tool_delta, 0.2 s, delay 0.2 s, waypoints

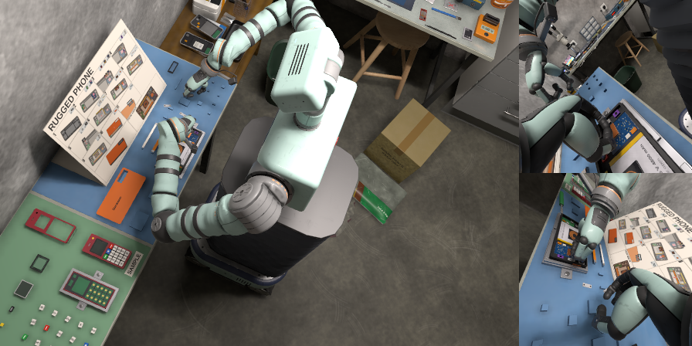R 31 1435 842, 0 100 0, -89 0 -46, 5, tips 14 27 91, 15 52 92, 5 36 62. L 14 1477 717, 0 100 0, -38 0 -93, 0, tips 14 -34 91, 16 -44 92, 5 -36 62. Base. Camera 2297, 16 92 37, 98 -17 0

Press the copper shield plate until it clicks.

R500500500500500500499t500500500i500500500m500500499 L499500508t501498498i501504498m500500497 B500500500
